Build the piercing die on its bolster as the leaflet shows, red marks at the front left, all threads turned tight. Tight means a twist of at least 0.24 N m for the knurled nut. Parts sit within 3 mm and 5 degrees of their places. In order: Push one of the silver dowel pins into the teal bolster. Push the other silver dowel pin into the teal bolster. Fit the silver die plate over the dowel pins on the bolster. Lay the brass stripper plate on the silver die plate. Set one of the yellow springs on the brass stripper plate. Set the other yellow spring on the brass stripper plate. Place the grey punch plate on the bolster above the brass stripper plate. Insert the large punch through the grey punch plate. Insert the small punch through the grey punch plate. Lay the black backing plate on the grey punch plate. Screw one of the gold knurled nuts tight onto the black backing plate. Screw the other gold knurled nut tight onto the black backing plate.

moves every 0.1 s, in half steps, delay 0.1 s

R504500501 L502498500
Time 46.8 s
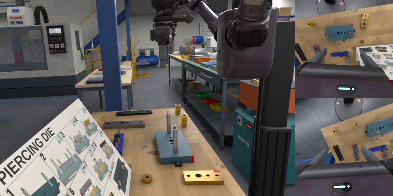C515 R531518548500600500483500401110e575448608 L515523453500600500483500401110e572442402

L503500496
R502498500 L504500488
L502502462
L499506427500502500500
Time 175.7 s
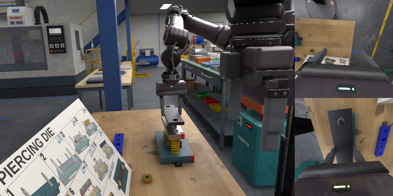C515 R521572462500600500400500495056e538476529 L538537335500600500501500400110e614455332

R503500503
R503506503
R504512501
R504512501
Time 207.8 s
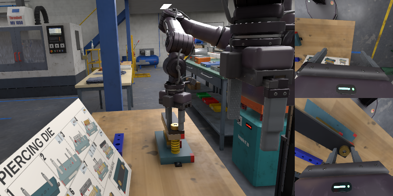C515 R522578441500600500572500431044e529481510 L538537335500600500501500400110e614455332

R501498503500384500500e508476490
R501498503500384500500
R504500501500384500500e509474486
R504500501500384500500
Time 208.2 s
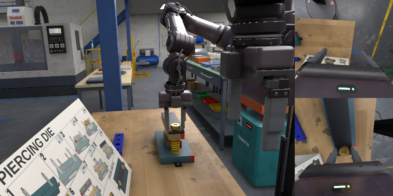C515 R522577441500600500600500510044e530476508 L538537335500600500501500400110e614455332

R501498503498384499500e514472486
R501498503498384499500
R501498503499384502500
R501498503499386502500e514472480
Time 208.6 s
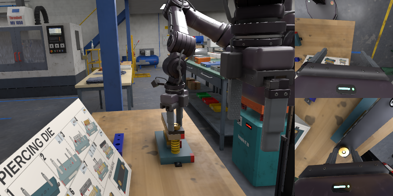C515 R522578441501600500564499577044e533470505 L538537335500600500501500400110e614455332

R502498501500386500500
R504500501500384500500
R503500503500384500500e519474479
R501498503500384500500
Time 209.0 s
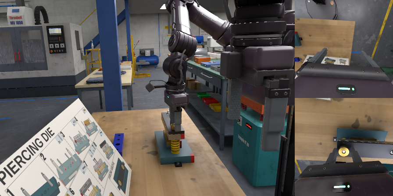C515 R522578441500600500480500598044e537464501 L538537335500600500501500400110e614454332

R501498503500384500500
R501498503498384499500e520476476
R502498501498384499500
R504498501500384500500e510490485
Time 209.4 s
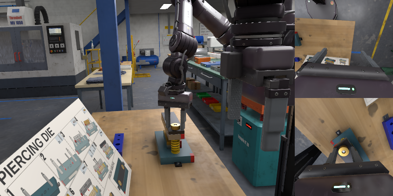C515 R522578441500600500407500536044e541458496 L538537335500600500501500400110e614455332

R503500503500386500500
R501500503500384500500e501500496
R501498503500384500500e497504501
R501498503500388500460e498502499
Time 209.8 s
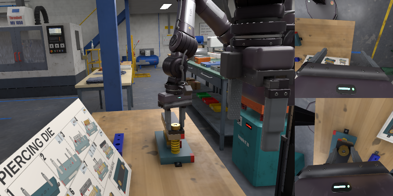C515 R522578441500600500414500449044e544455494 L538537335500600500501500400110e614455332

R501498503500404500460
R504500501500426500460
R504500501500460500500
R501498503500488500500
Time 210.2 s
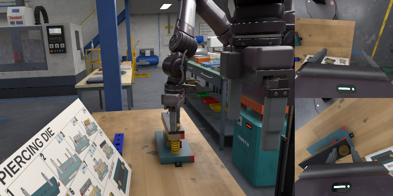C515 R522578441500600500470500405044e545454492 L538537335500600500501500400110e614455332

R501498503500498500467
hold
hold
hold
R501498503500528500500
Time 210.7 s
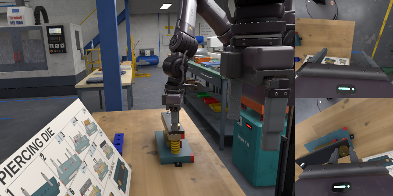C515 R522578441500600500475500403032e545454492 L538537335500600500501500400110e614455332

R501498503500560500500
R501498503500584500500
R501498503500600500500
R501498503500606500500e480522518
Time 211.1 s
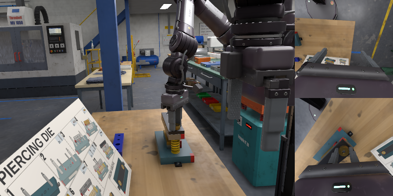C515 R522578441500600500431500427032e543457495 L538537335500600500501500400110e614455332

R501498503500608500500
R501498503500610500500
R501498503500608500500
R501498503500608500500e484522513
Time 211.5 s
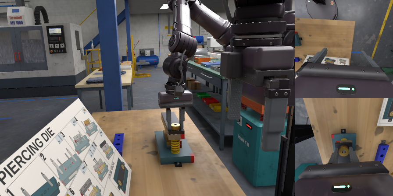C515 R522578441500600500400500502032e538462500 L538537335500600500501500400110e614455332

R501498503500608500500
R501498503500608500500
R501498503500608500500
R501498503500608500500e488522510
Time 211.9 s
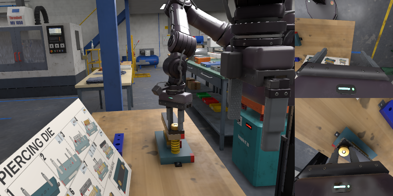C515 R522578441500600500434500575032e534468504 L538537335500600500501500400110e614455332

R501498503500608500500
R501498503500610500500
R501498503500610500500
R501496503500608500500e492520505
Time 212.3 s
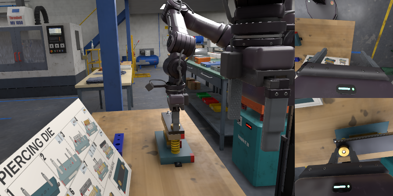C515 R522578441500600500501500600032e531474507 L538537335500600500501500400110e614455332

R501496503500608500500
R501496503500608500500
R501496503500608500500
R501496503500608500500e493518502
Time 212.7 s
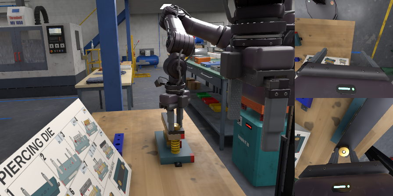C515 R522578441500600500581500558032e529479509 L538537335500600500501500400110e614455332

R501496503500608500500
R501496503500608500500e500502496
R501496503500606500500e501494496
R502496501500584500500
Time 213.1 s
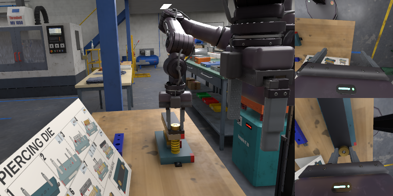C515 R522578441500600500598500481034e528482510 L538537335500600500501500400110e614455332

R500498500500556500500
R500498500500530500500
R501498503
hold
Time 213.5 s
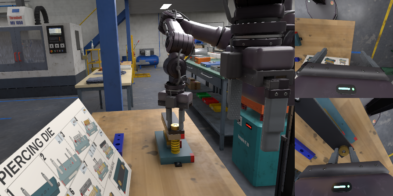C515 R522578441500600500586500448033e528483510 L538537335500600500501500400110e614455332

hold
R501498503500504500512
R501500503
hold
hold
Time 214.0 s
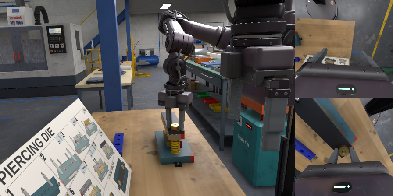C515 R522578441500600500585500448042e528483510 L538537335500600500501500400110e614455332

hold
hold
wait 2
R503492503e504486500
R503482503499496502500e511470500
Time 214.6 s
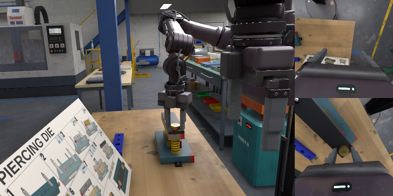C515 R522578441500600500585500447044e528484510 L538537335500600500501500400110e614455332

R503458503499482502500e518456498
R504442501500468500500e521452502
R502450501500462500500e517466500
R501472503500466500500e511482500
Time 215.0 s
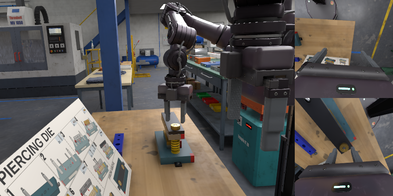C515 R522571441500600500589500455044e531475510 L538537335500600500501500400110e614454332

R501490503500478500500
R501500503
R501502503500498500500
hold
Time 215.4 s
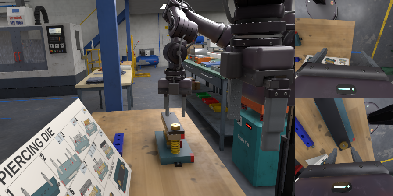C515 R522566441500600500597500475044e533472510 L538537335500600500501500400110e614455332

hold
hold
B503494500
B509483500
B517472501
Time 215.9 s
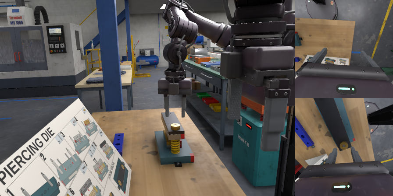C515 R522566441500600500597500475044e532472511 L538537335500600500501500400110e614455333

B523462501
B527454500
B529449500
B530448500
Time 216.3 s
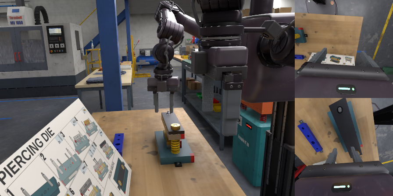C515 R511567457500600500597500475044e522473527 L527537352500600500501500400110e603454348

B529449501
B527453501
R504498500500500500500 B524459501
B519468500
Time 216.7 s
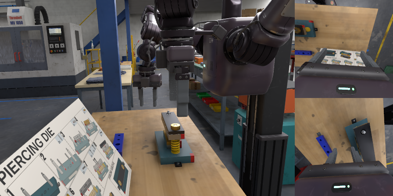C515 R498567479500600500597500476044e508472548 L514537374500600500501500400110e590455370

B513478500
B507489500
R507498492
hold
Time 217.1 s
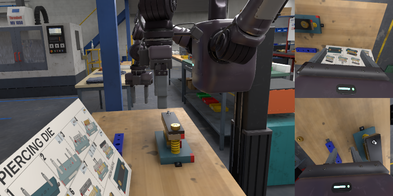C515 R490567490500600499597500476044e501472559 L506537385500600500502500400110e583455381

hold
hold
hold
hold
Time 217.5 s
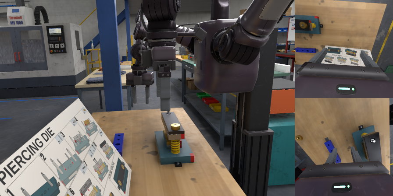C515 R491566488500600500597500476044e501472558 L508537383500600501502501400110e583455380

hold
hold
R502498501500500500510
R496500505500496500500
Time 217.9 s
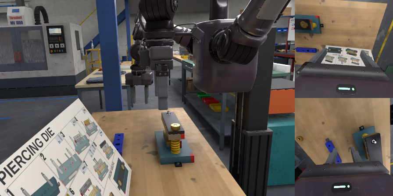C515 R491567489500600500597500476044e501472559 L507537384500600500501500400110e583455381

R484504509500488500500
R459512518500470500500
R436520527500452500500
R422524530500440500500
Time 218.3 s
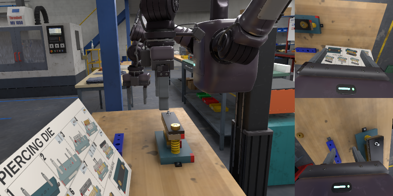C515 R486568491500600500599500487054e501473559 L507537384500600500502500400110e583455381

R419524531499430502500e499498491
R422524530497426501500e499496487
R424522531499426502500
R428522530499426502500 L503498503
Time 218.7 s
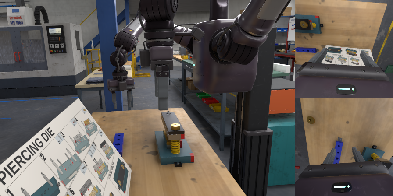C515 R468574497501600500593500538054e500473558 L507537384500600500502500400110e583455381

R429524528499426502500e485526483
R429526528499426502500e477546487
R429530528500426500500e476552484
R430534527499426502500e476556480
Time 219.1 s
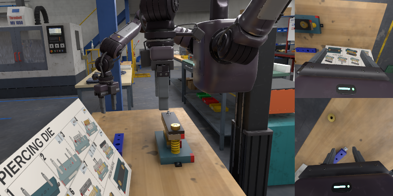C515 R451580503500600500558500582054e498478555 L507537384500600500502500400110e583455381

R432538527499426502500e477564476
R434548528499426502500e479568466
R437556525499428502500e482574459
R452560518501440503500e486572458
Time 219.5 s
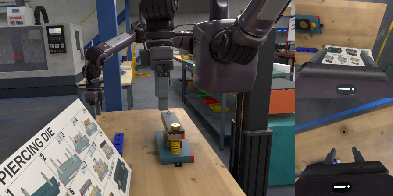C515 R435589509501600500505500600054e493491550 L507537384500600500502500400110e583455381

R473556513501456503500e495562464
R489536506499474502500
R499514504499488502500
R503502503
